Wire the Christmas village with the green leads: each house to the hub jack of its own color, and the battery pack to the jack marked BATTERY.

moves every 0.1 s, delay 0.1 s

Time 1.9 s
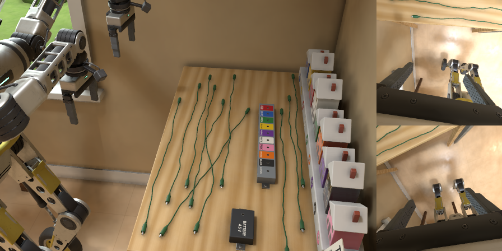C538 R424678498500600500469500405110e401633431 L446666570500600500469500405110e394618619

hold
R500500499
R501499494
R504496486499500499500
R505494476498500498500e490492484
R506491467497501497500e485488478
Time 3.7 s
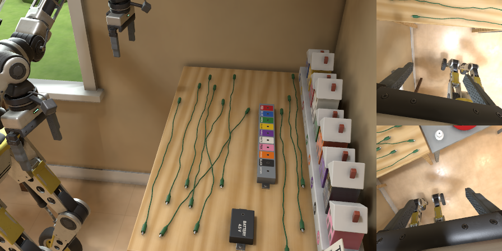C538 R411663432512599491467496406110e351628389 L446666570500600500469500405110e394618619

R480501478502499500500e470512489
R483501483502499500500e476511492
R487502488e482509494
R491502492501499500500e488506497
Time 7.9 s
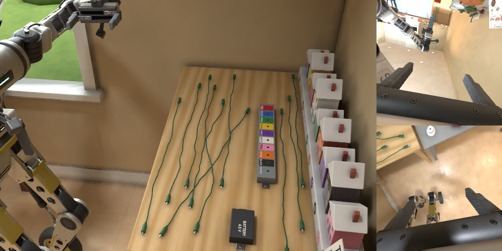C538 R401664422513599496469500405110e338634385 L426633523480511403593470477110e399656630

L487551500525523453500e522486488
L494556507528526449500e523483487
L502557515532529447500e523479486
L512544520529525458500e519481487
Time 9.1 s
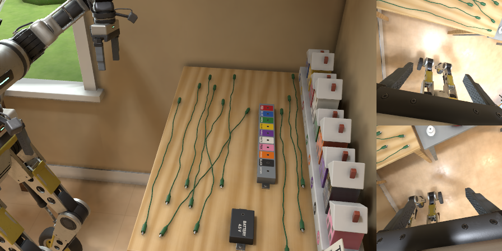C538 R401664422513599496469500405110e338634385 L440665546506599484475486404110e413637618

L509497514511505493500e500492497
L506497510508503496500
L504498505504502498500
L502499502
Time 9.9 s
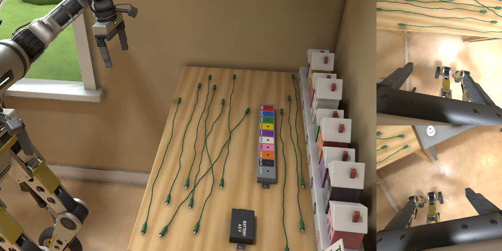C538 R401664422513599496469500405110e338634385 L443664551514599496469500405110e413635617

B501500507
B502500519
B504500534
R501500501 L500500501 B506500548
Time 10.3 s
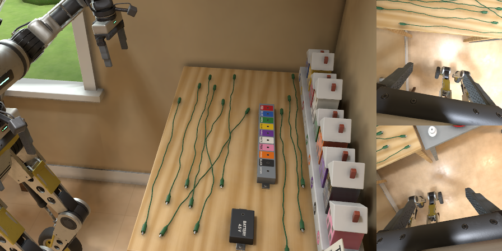C538 R405664424513599496473500404110e345634385 L442664554514599496473500404110e408634620

B508500559
R501500501 B508501567
B509501572
B509501574
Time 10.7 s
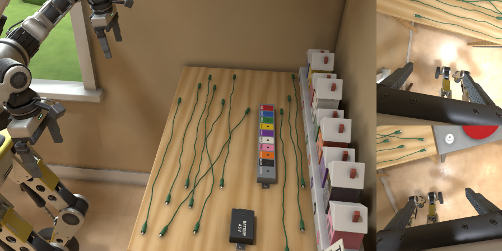C538 R423664437514599499491500400110e373633388 L436664571514599499490500400110e390635631

B509500573
L500500500 B508500569
B507500561
B506501550
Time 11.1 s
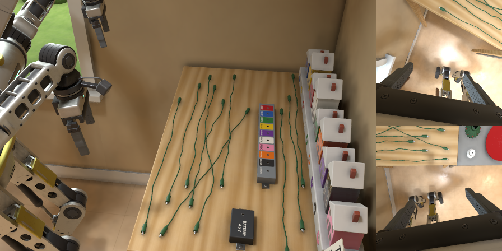C538 R441664455513599501512500401110e401633397 L425664589514599501511500401110e368635638

B505501537
B503500524
R500500499 L501500499 B502500510
R499500498 B506500501
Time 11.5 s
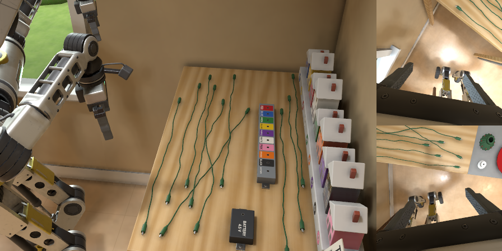C538 R448664465513599503522500402110e412633402 L419664597514599503521500402110e359635639

B516500498
B528500499
L502501500 B538500500
B547500500
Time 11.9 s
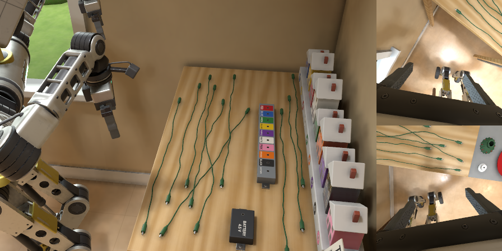C538 R458664467514599503521500402110e421634403 L429664599514599503521500402110e370634641

B555500500
B561500499
B565500499
B568500500
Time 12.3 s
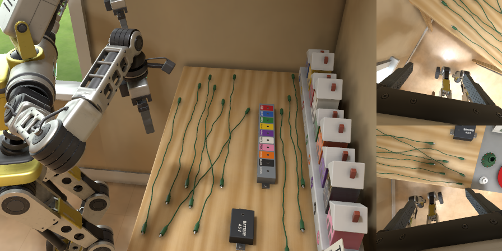C538 R479664471513599503521500402110e446634409 L451664603514599503521500402110e395634647

B568500500
B566500499
B563500499
B558500500
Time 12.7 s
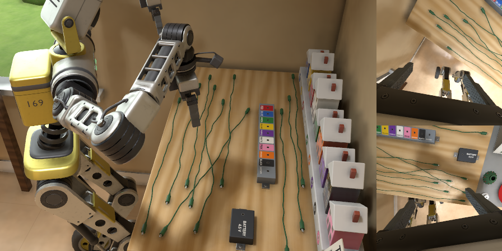C538 R507664477513599503521500402110e474634415 L479664609514599503521500402110e423634653

B552500500
B543500499
B534500499
B523500500
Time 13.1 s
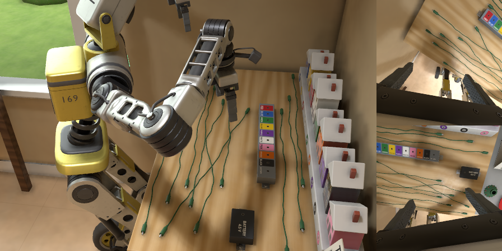C538 R528664481513599503521500402110e492634418 L500664613514599503521500402110e442634657

B513500500
hold
B500500497
B501500494
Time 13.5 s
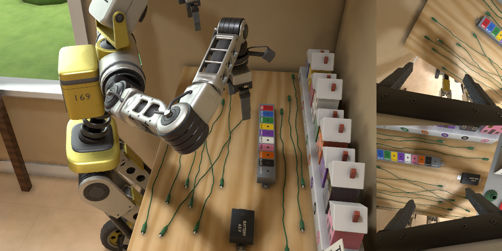C538 R532664482513599503521500402110e495634419 L505664614514599503520500402110e446634657

B503500491
B504500488
B505500486
B505500485
